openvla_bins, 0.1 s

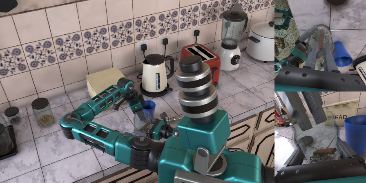R 20 174 1414, -85 -13 51, 49 -54 68, 90. L 22 118 1366, 35 70 63, -22 -59 78, 26. Camera 1060, -4 -79 -61

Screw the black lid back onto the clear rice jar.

128 128 128 128 128 128 217 127 125 125 128 128 128 70
